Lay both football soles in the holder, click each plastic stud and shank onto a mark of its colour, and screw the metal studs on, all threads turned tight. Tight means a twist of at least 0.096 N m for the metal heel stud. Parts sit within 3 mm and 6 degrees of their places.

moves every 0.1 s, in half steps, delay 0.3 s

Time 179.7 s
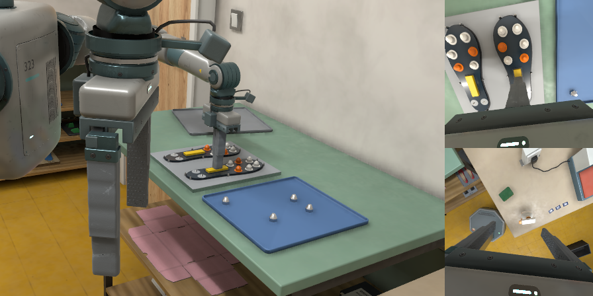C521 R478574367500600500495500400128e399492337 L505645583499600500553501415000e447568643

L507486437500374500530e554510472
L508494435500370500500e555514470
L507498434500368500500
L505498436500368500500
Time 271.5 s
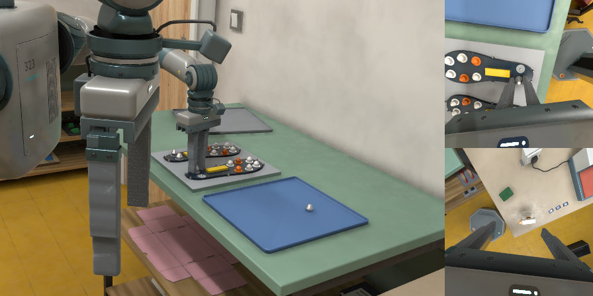C521 R478574367500600500495500400128e399493337 L490646578500600500434500425023e439570645

L498496499500354500500
L497498501500352500500e504498498
L497498501500354500500
L497498501500354500500
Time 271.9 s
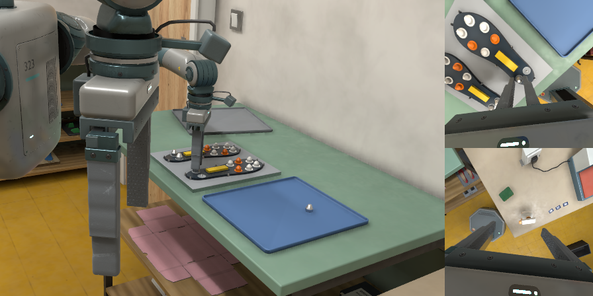C521 R478574367500600500495500400128e399492337 L490643578500600500497500400023e439570645

L498498499500354500500
L498500499500352500500
L498500499500352500500
L498500499500352500500
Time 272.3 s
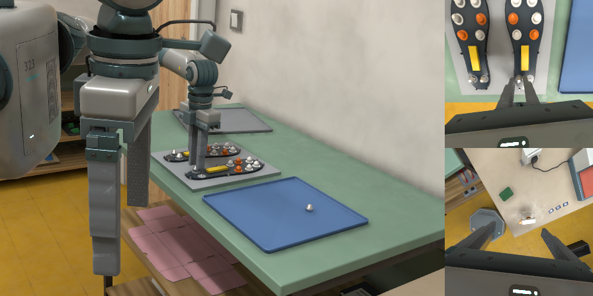C521 R478574367500600500495500400128e399492337 L490643578499600500572501430023e439570645

L498498499500354500500
L498498499500354500500
L497498501500354500500
L500498500501354498500e499498502
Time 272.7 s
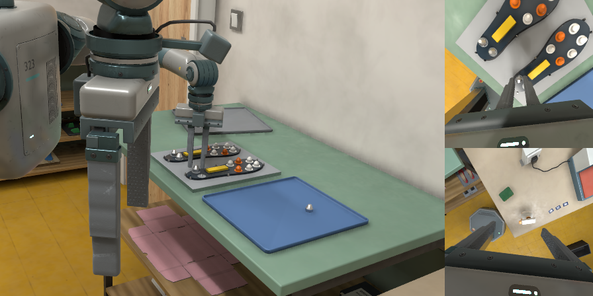C521 R478574367500600500495500400128e399492337 L490643578499600500600501506023e439571645

L499498502501354498500
L498498499500352500500
L498498499500352500500
L498498499500352500500
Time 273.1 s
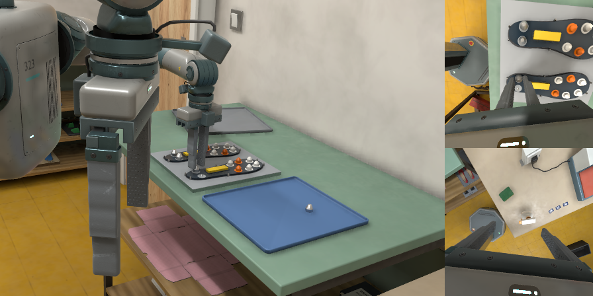C521 R478574367500600500495500400128e399492337 L490643578499600499563501578023e438571645

L497500501500354500500
L499498502501354498500
L499504502501354498500
L497514501500354500500e505506496
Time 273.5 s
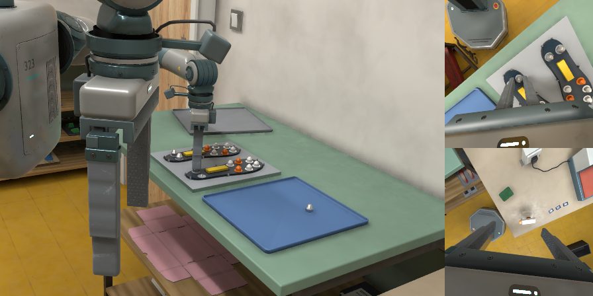C521 R478574367500600500495500400128e399492337 L490643578500600499485501599023e438572645

L498518499500374500500
L498514499500418500500
L498508499500460500477
hold
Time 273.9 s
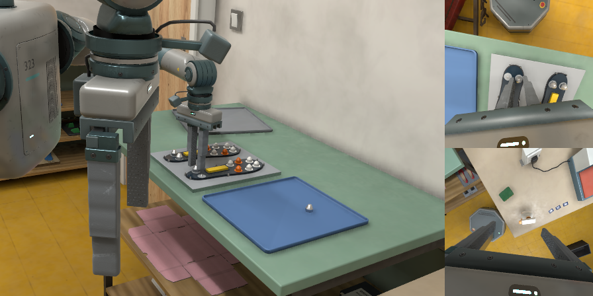C521 R478574367500600500495500400128e399492337 L490643578501600500417501556023e438573645

hold
hold
L497500501500522500500
L497500501500564500500
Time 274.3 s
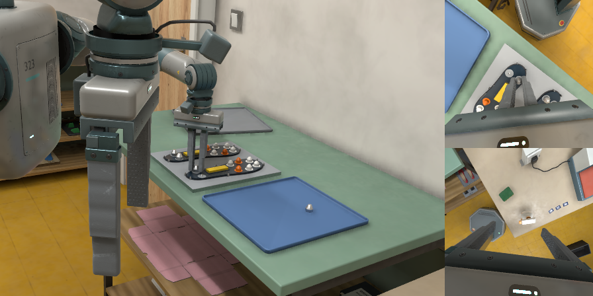C521 R478574367500600500495500400128e399493337 L490645578500600500403500522017e438573645

L497500501500608500500
L498500499500634500500
L498500499500644500500
L498500499500646500500
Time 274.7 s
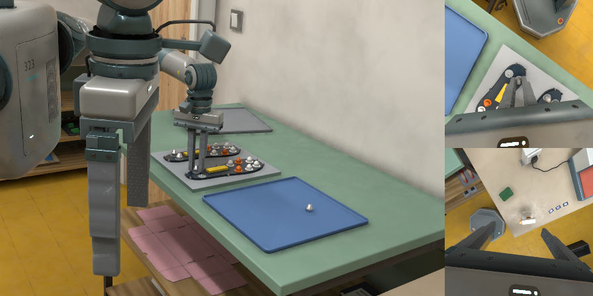C521 R478574367500600500495500400128e399493337 L490645578501600500405500532017e438573645

L498500499500648500500
L498500499500648500500
L497500501500648500500
L497500501500646500500e502492501
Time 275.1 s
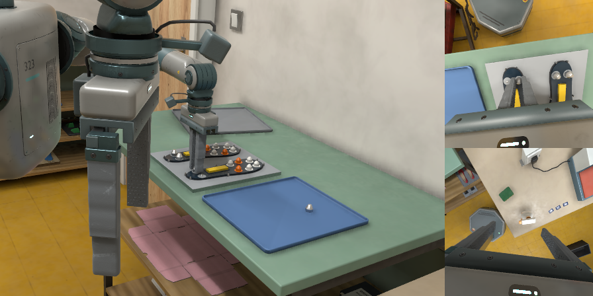C521 R478574367500600500495500400128e399493337 L490645578500600500455500589017e438573645

L497502501500646500500
L497502501500646500500
L497502501500648500500
L497502501500648500500
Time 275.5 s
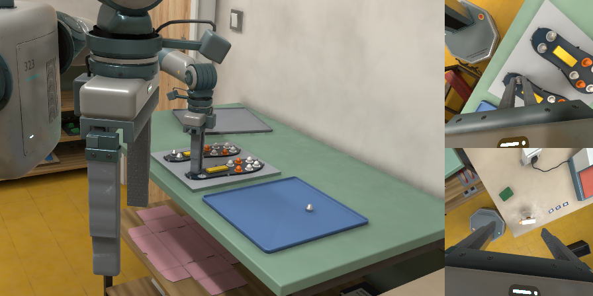C521 R478574367500600500495500400128e399492337 L490645578500600500536500593017e438572645

L497502501500646500500
L497502501500646500500
L497502501500646500500
L497502501502648501500e507496500
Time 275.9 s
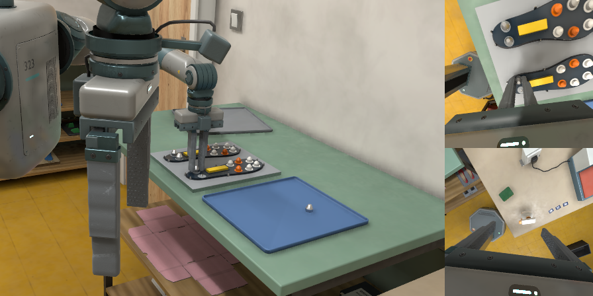C521 R478574367500600500495500400128e399492337 L490645578500600500593500536017e438571645

L497502501502648501500
L497502501502648501500
L497502501500646500500
L497502501500646500500
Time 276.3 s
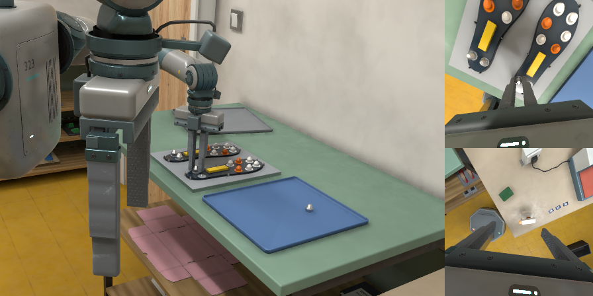C521 R478574367500600500495500400128e399492337 L490645578500600500590500456017e439571645

L497502501500646500500
L497502501502646501500
L497502501502648501500
L497502501500634500500
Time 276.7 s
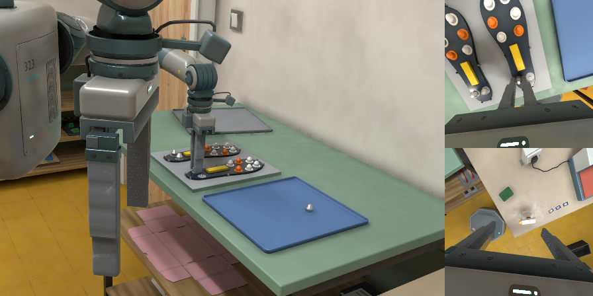C521 R478574367500600500495500400128e399493337 L490645578500600500528500404017e439570645

L497502501500592500500
L497502501500548500500
hold
hold
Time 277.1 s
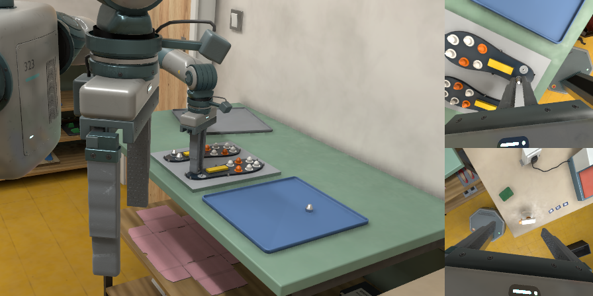C521 R478574367500600500495500400128e399493337 L490645578500600501449501414017e439570645

hold
L497502501500498500510
L497502501500498500506
hold
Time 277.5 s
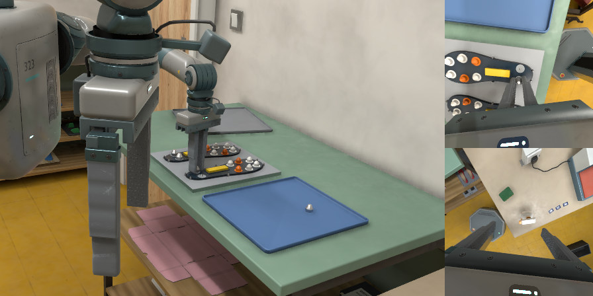C521 R478574367500600500495500400128e399493337 L490645578500600500432501427017e439570645

hold
hold
L500490500500468500500e504492500
L499478502500422500500
L500474500500382500500
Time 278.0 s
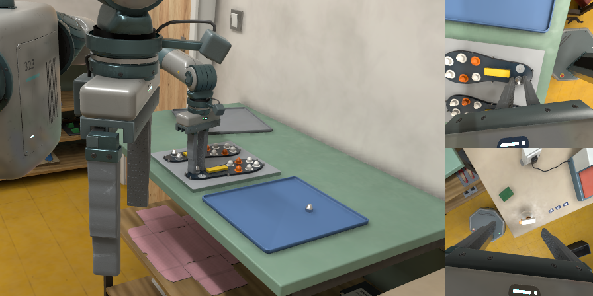C521 R478574367500600500495500400128e399493337 L490646578500600500432500427023e439570645

L497482501500362500500
L498492499500356500500
L498498499500354500500
L498498499500354500500
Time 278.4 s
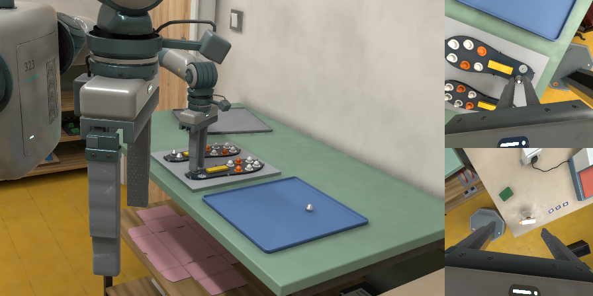C521 R478574367500600500495500400128e399493337 L490644578500600500460500408023e439569645

L497498501500352500500
L497498501500352500500
L497498501500352500500e500498500
L498498499500354500500
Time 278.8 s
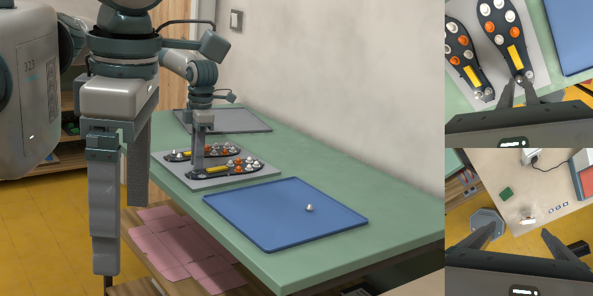C521 R478573367500600500495500400128e399493337 L490643578500600500539501408023e440570645

L498500499500354500500
L498500499500354500500
L498498499500354500500
L497498501500354500500
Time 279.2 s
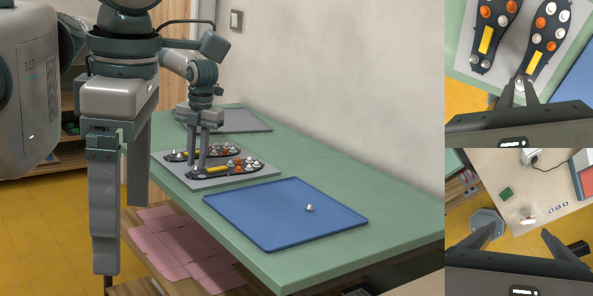C521 R478573367500600500495500400128e399492337 L490643578499600500595501467023e439570645

L497498501500352500500
L497498501501352498500
L498500499501352498500e499500502
L500498500501354498500
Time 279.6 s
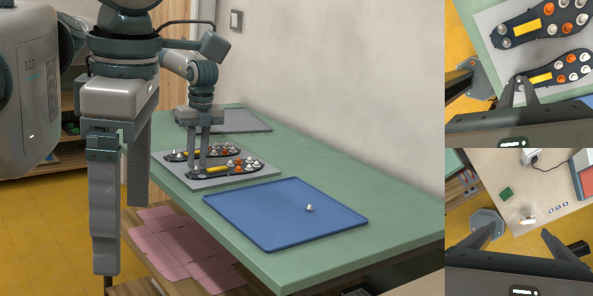C521 R478574367500600500495500400128e399492337 L490643578499600499588501547023e439571645

L500498500500354500500
L499498502500354500500
L497500501500354500500
L498498499500354500500
